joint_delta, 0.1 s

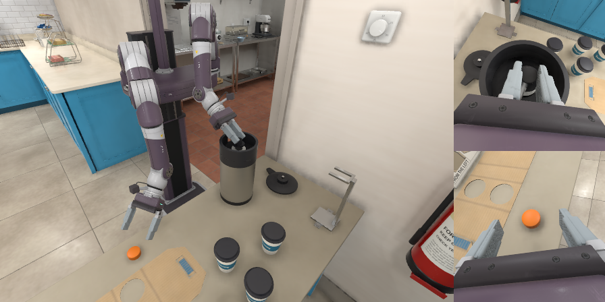R joints 19 75 36 64 -131 49 -5, 474 -464 77, 35 -72 -60, -90 -44 0, 94. L joints -41 35 35 92 -120 44 -17, 521 -35 297, 81 9 -58, 13 -99 2, 27. Torso joints 881. Base. Camera 1009 -545 733, -60 55 -58, 67 74 1

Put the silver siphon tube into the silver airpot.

L500507505494494503508490 B500500500
